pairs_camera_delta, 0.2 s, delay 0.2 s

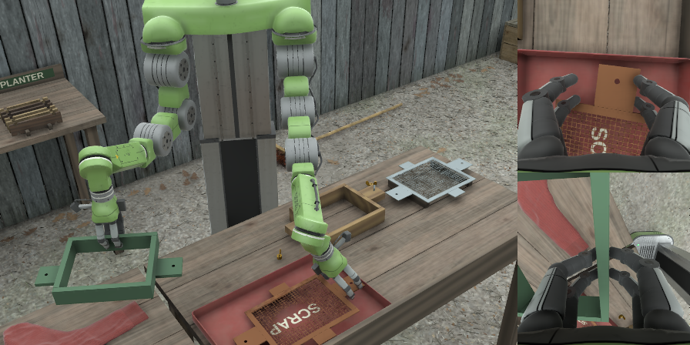R -402 191 1579, 5 85 52, -6 -52 85, 8, tips 18 -11 146, 18 13 146, -18 13 146, -18 -11 146. L 230 298 1582, 41 61 67, 57 40 -72, 80, tips 19 50 146, 18 -46 146, -18 -46 147, -18 54 145. Base. Camera 1150, -5 -85 -52

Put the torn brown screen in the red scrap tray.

R: position x=+0 y=-1 z=+0 rotation rx=-0.4 ry=+0.0 rz=+0.0 grip=-8 thumb thumb_x=+1 thumb_y=+33 thumb_z=-23 index index_x=+1 index_y=-43 index_z=-30 middle middle_x=+1 middle_y=-44 middle_z=-32 ring ring_x=+1 ring_y=+45 ring_z=-33 | L: position x=+59 y=-56 z=-18 rotation rx=+0.1 ry=+4.4 rz=+2.7 grip=-54 thumb thumb_x=+0 thumb_y=-27 thumb_z=-3 index index_x=+0 index_y=+32 index_z=-6 middle middle_x=+0 middle_y=+33 middle_z=-6 ring ring_x=+0 ring_y=-37 ring_z=-4 | base forward=+0 left=+0 turn_left=+0.0
